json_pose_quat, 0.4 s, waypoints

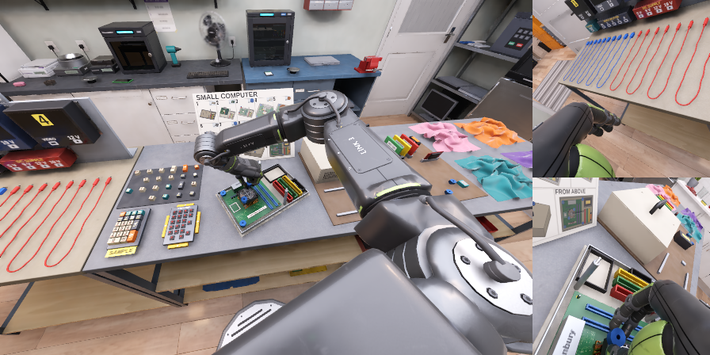R 487 -177 83, 0 0 -100, -9 -100 0, 13, tips 14 32 124, 24 60 125, 6 59 125, -10 43 56, -22 42 51. L 349 470 219, 0 0 -100, -82 -57 1, 96, tips 15 12 123, 21 -106 124, 4 -106 125, -13 -107 122, -28 -104 102. Base. Head -28 48. Camera 91 -35 573, 59 -32 -74, -47 -88 0
{"right": {"position": [0.487, -0.177, 0.083], "rotation": [0.000, -0.999, 0.046, -0.001], "gripper": 0.013, "thumb": [0.014, 0.032, 0.124], "index": [0.024, 0.060, 0.125], "middle": [0.006, 0.059, 0.125], "ring": [-0.010, 0.043, 0.056], "little": [-0.022, 0.042, 0.051]}, "left": {"position": [0.349, 0.470, 0.219], "rotation": [0.002, 0.885, -0.465, -0.001], "gripper": 0.096, "thumb": [0.015, 0.012, 0.123], "index": [0.021, -0.106, 0.124], "middle": [0.004, -0.106, 0.125], "ring": [-0.013, -0.107, 0.122], "little": [-0.028, -0.104, 0.102]}, "base": [0.000, 0.000, 0.000], "head": [-0.490, 0.837]}

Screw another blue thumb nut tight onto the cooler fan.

{"right": {"position": [0.488, -0.178, 0.083], "rotation": [0.000, -0.885, 0.466, -0.001], "gripper": 0.000, "thumb": [0.016, 0.047, 0.119], "index": [0.023, 0.054, 0.123], "middle": [0.006, 0.053, 0.123], "ring": [-0.011, 0.042, 0.056]}, "left": {"position": [0.349, 0.470, 0.220]}, "head": [-0.483, 0.837]}
